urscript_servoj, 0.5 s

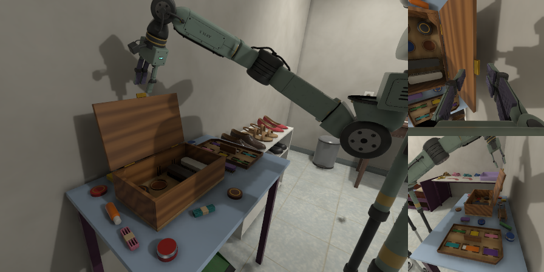R joints 0 118 -84 49 -93 94 -42, 872 289 377, 47 2 -88, 88 2 47, 44. Torso joints 614. Base. Camera 263 701 456, 58 -73 -36, -77 -63 3
servoj([-0.0020, 2.0642, -1.4601, 0.8625, -1.6266, 1.6491, -0.7291])
rq_move(161)
set_torso([0.614])
set_base([0.000, 0.000, 0.0000])

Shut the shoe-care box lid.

servoj([0.0074, 2.0326, -1.4759, 0.8729, -1.6407, 1.6154, -0.7235])
rq_move(169)
set_base([0.000, 0.000, 0.0001])
